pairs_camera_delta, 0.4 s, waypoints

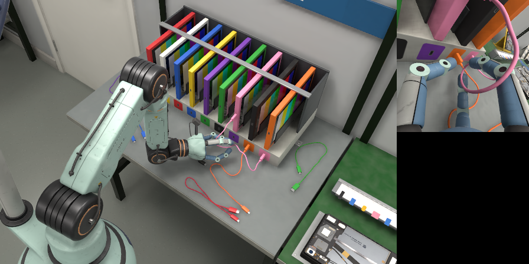R 104 45 1405, 96 -6 26, 23 67 -71, 24, tips 0 -20 147, 17 10 147, -17 10 147. Base. Camera 1205, -1 -62 -79

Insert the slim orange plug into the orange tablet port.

position x=-28 y=+29 z=-48 rotation rx=+0.1 ry=-0.2 rz=+0.0 grip=+2 thumb thumb_x=+0 thumb_y=-1 thumb_z=+0 index index_x=+1 index_y=+0 index_z=+0 middle middle_x=-1 middle_y=+0 middle_z=+0
